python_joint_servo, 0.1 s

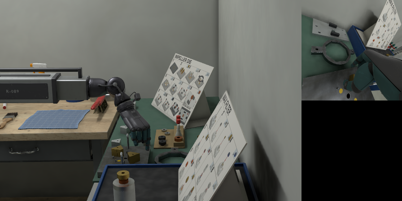R joints 33 88 90 -29 -64 56, 561 -413 974, 1 2 -100, 15 -99 -1, 26, tips 15 17 122, 15 79 123, 7 36 87, -9 32 78, -18 32 70. Torso joints 700. Base. Camera -192 -1687 1573, 51 81 -28, 84 -54 -4
arm.servo_j([0.572, 1.528, 0.090, -0.505, -1.124, 0.982])
arm.gripper.move(0.026)
arm.move_thumb(0.015, 0.017, 0.122)
arm.move_index(0.015, 0.079, 0.123)
arm.move_middle(0.007, 0.036, 0.087)
arm.move_ring(-0.009, 0.032, 0.078)
arm.move_little(-0.018, 0.032, 0.070)
torso.move(0.700)
base.move(0.000, 0.000, 0.000)

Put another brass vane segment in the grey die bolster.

arm.servo_j([0.532, 1.525, 0.123, -0.503, -1.104, 1.022])
arm.move_little(-0.018, 0.033, 0.070)
